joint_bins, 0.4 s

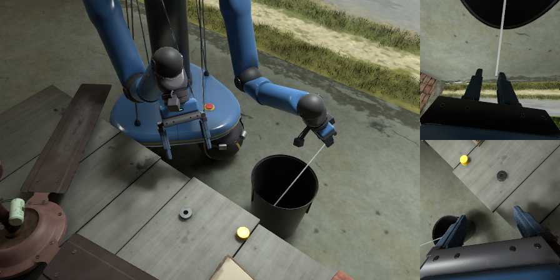R joints -28 31 111 -8 -108 -165, 592 28 591, 54 15 -83, 17 -98 -7, 94. L joints 23 17 98 -33 -110 74, 453 495 419, -18 48 -86, -94 -34 0, 32. Torso joints 178. Camera 1170 11 1251, -67 9 -74, 12 99 0

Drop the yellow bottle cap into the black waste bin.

128 128 128 128 128 128 255 126 126 142 136 128 139 174 128
